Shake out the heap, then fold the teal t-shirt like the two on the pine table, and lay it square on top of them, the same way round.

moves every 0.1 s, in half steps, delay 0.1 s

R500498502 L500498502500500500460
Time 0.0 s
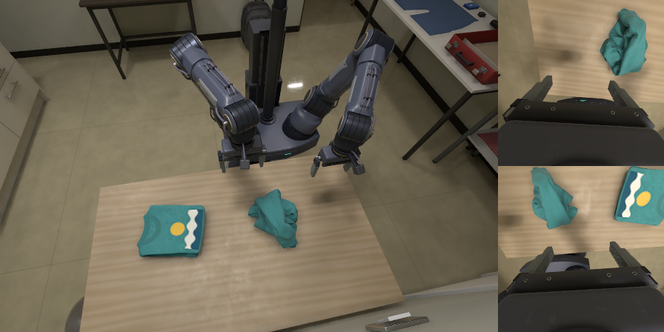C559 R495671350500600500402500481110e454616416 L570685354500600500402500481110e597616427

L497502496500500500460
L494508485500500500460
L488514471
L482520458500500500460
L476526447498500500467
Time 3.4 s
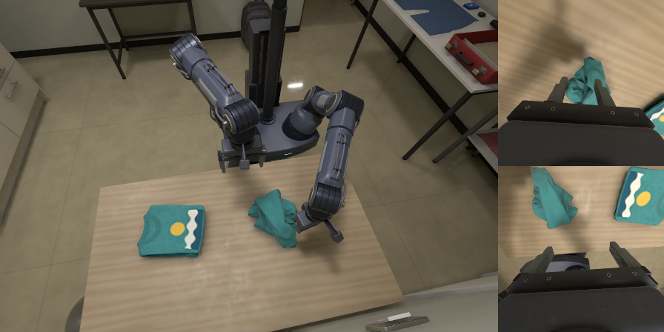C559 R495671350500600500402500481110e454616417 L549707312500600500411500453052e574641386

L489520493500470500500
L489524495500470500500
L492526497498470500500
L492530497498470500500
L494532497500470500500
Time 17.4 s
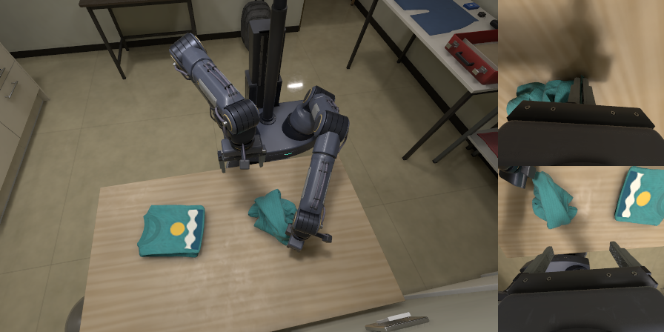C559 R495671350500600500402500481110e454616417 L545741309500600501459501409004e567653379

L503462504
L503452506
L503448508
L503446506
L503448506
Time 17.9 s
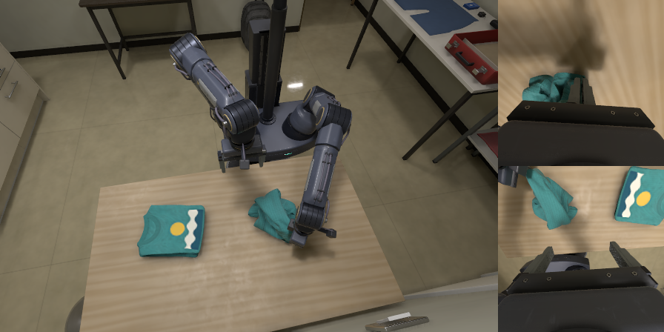C559 R495671350500600500402500481110e454616417 L545728310500600500459500409004e568647382

L503446506
L503446506
L503452506
L503460506
L503468506
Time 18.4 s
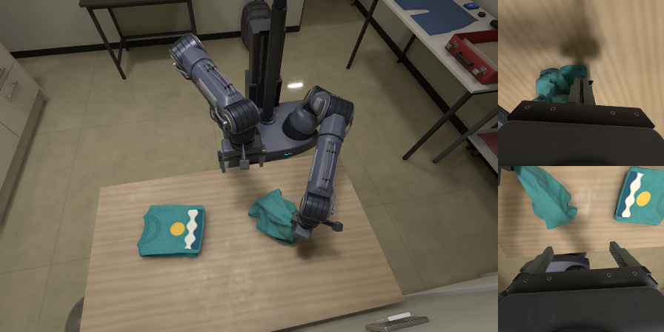C559 R495671350500600500402500481110e454616417 L545716311500600500459500409004e568644385

L503478504
L503490504
hold
L500498502
L500498502498500500500
hold
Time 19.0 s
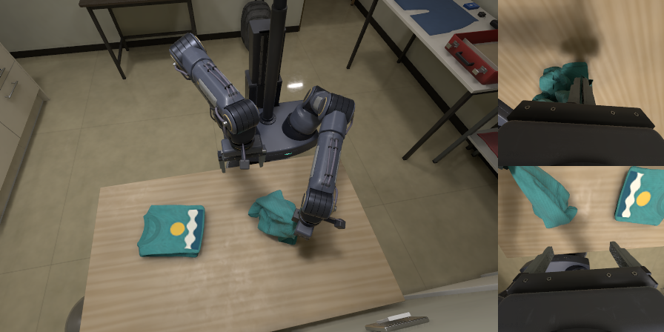C559 R495671350500600500402500481110e454616417 L546712312500600500459500409004e568642386

hold
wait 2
L502496502
R500490502e500490498 L502488502e505494495
R500476502e500476498 L500476502e505480495
R503464504e502464498 L500464502e502468498
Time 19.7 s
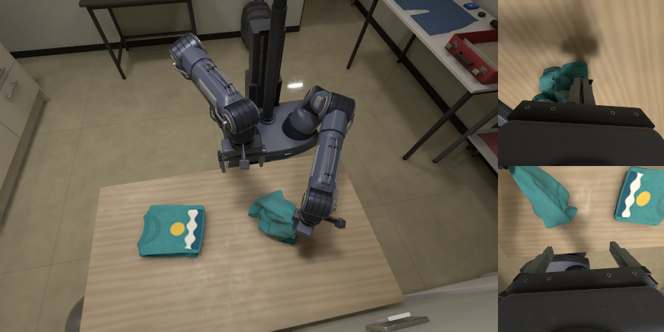C559 R495670350500600500402500481110e454615417 L546711312500600500459500409004e569641386

R503454504e502460498 L500454502e500462498
R500444502e502458498 L502444502e500460500
R500450502e502460498 L503450504e500460500
R502458502e500460498 L501458504e500462498
R502460502e500460498 L500460502e500462498
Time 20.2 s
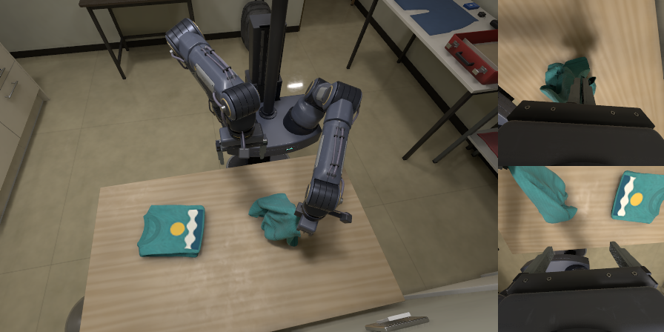C559 R495656350500600500402500481110e454602417 L546698312500600500459500409004e569628386

R500458502e500460498 L502458502e500462498
R501458504e500460498 L502458502e500462498
R503460504e502460498 L501460504e500462498
R502460502e502460498 L501460504e500462498
R502460502e502460498 L500460502e500464498
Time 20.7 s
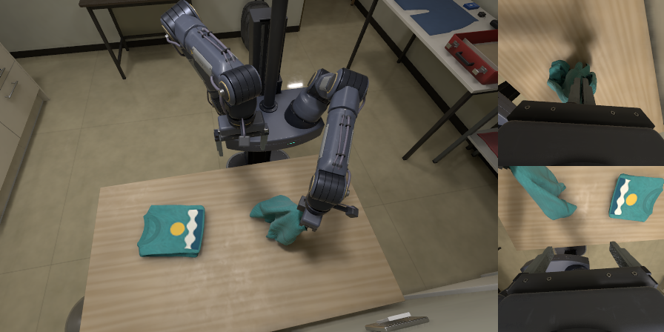C559 R495645350500600500402500481110e454591417 L546687312500600500459500409004e569617386

R500458502e500458498 L502456502e500462498
R501458504e500458498 L502456502e500462498
R501462504e500460498 L501462504e500464498
R502470502e500460498 L501470504e499466496
R502482502e500472498 L500480502e499476496
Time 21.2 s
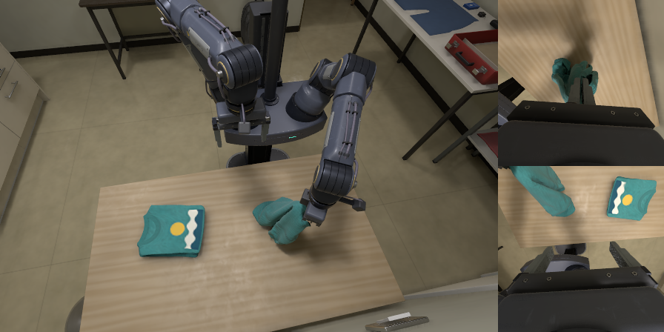C559 R495635350500600500402500481110e454582417 L546677312500600500459500409004e569608386

L502494502
hold
hold
hold
R501496504
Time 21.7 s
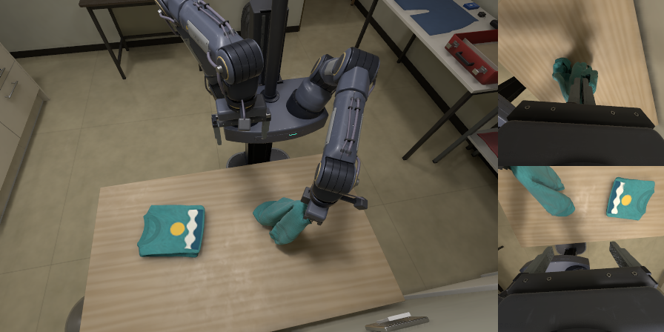C559 R495633350500600500402500481110e454578417 L546675311500600500459500409004e569605386

hold
hold
hold
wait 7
L503484506498504500500
L505468509494508499500
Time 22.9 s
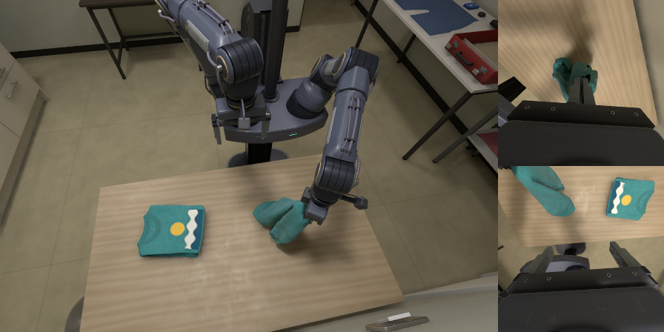C559 R495633350500600500402500481110e454578417 L546675312500600500459500409004e569605386

L508450513489512495500
L510436515487518492500
L510424517485522492500
L513414518483524492500
L513414518481524491500
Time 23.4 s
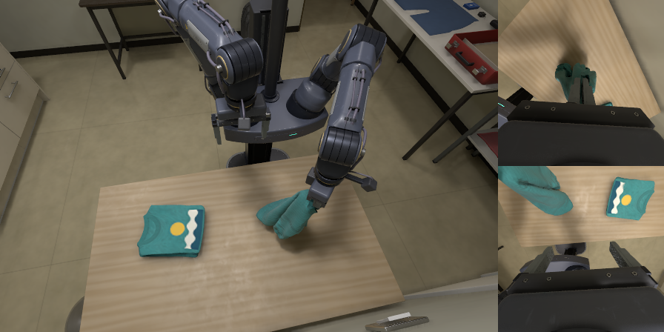C559 R495633350500600500402500481110e454578417 L548656315505599485443491419004e572592398

L512414516481524491500
L512418514483524490500
L512420512483526490500
L510424511481526491500
L507424507481524491500
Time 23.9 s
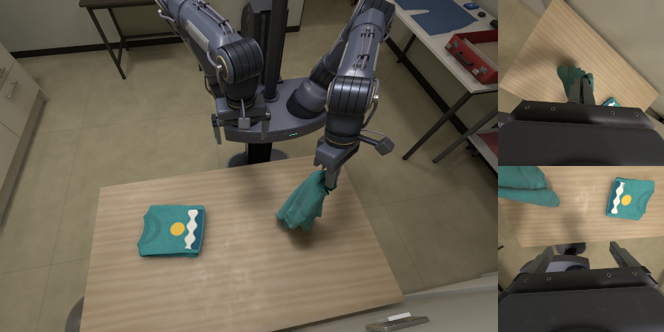C559 R495633350500600500402500481110e454578417 L551636318508594468426484435004e576585408

L507426505481524491500
L506428503479522491500
L508428503477522491500
L506428503477522491500
L505432503477520491500
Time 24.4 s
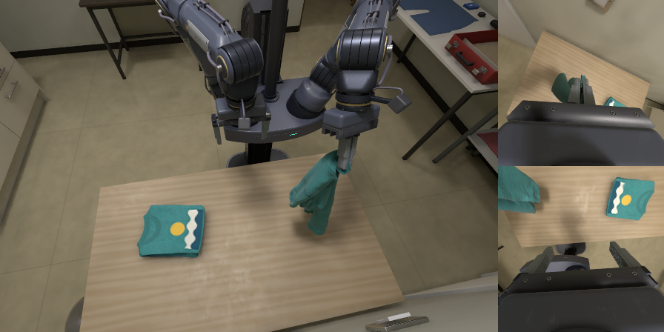C559 R495633350500600500402500481110e454578416 L553616319507585448412480457004e580579419

L506432503475520491500
L506434503477520491500
L505432503477522491500
L502434502477522491500
L504434501475522491500
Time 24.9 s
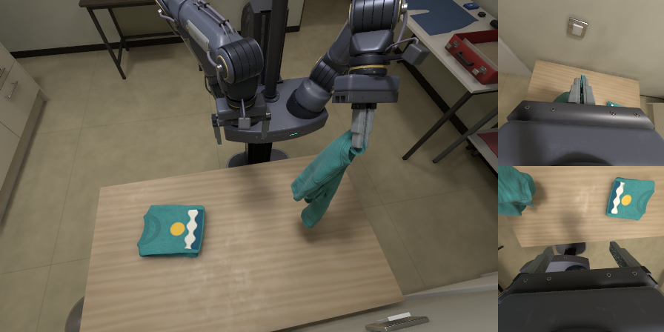C559 R495633350500600500402500481110e454578416 L554596319500569428403482482004e587576429

L504436501475520491500
L503440504477520491500
L501440504477522491500
L502442502477520491500
L500444502477520491500
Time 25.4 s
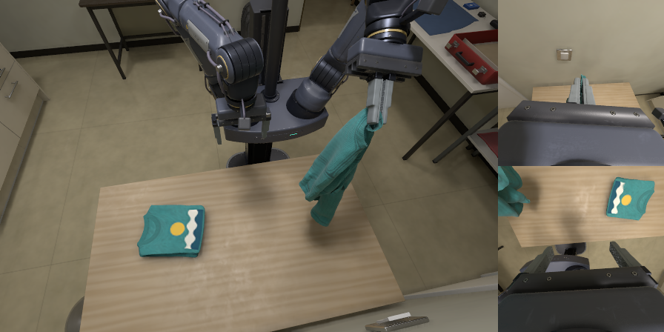C559 R495633350500600500402500481110e454578416 L555581319491553416401488503004e592576434

L498446502477520491500
L500452502479520491500
L498460502481516493500
L498470502485512496500
L499480504490510497500
